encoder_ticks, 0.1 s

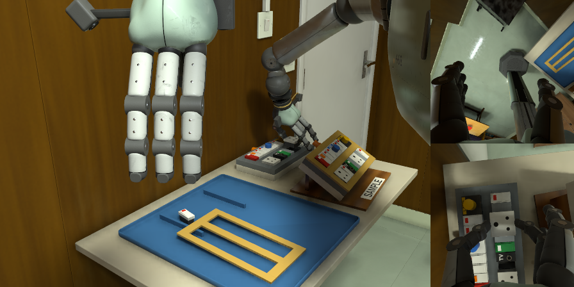R joints 76 87 -114 73 -63 -14 -68, 253 -779 86, -24 -37 -90, -84 54 0, 38, tips 0 -28 144, 23 78 145, 0 28 146, -23 78 145. L joints -26 137 49 124 -74 40 -110, 418 245 457, 0 0 -100, 0 -100 0, 126, tips 0 76 145, 23 -74 147, 0 -74 147, -23 -74 147. Torso joints 891. Base. Camera 333 641 598, 12 -93 -35, -99 -12 -2
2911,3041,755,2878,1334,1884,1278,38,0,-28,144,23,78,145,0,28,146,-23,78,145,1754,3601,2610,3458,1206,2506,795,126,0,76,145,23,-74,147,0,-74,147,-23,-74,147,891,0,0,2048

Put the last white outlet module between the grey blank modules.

2904,3020,750,2880,1317,1850,1307,24,0,-9,139,23,78,144,0,-2,135,-23,77,145,1755,3601,2611,3459,1206,2506,796,126,0,76,145,23,-74,147,0,-74,147,-23,-74,147,891,0,0,2048
